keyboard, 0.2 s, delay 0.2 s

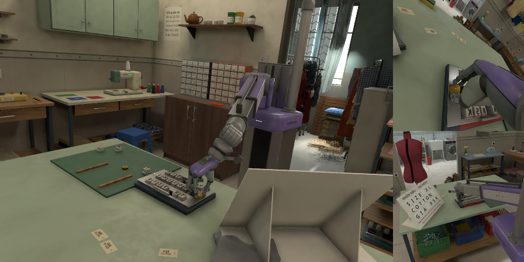R 49 471 868, 0 100 0, -91 0 -42, 20, tips 15 30 122, 25 64 123, 6 65 124, -8 32 79, -18 32 70. Base. Camera 518, 2 27 96, 100 -8 0

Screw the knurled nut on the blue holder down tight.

> x18 thumb 2 9 -7 index 0 -6 -3 middle 0 -6 -4 ring 0 -1 -2 little 1 0 -2
